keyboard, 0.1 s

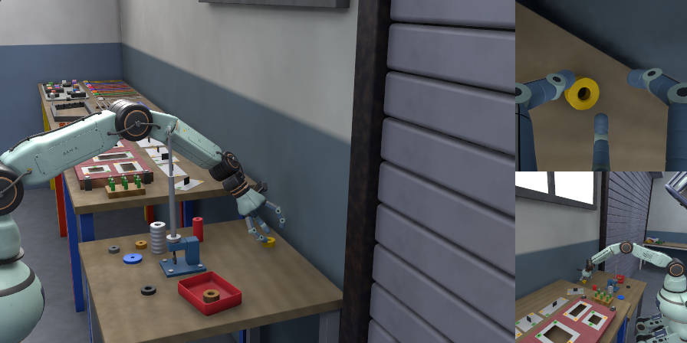R 44 705 1676, 58 81 -8, 28 -29 -91, 62, tips 0 -39 147, 34 20 147, -33 19 147. Base. Camera 753, 0 29 96, 100 0 0

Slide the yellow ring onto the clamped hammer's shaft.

> d1 f7 x8
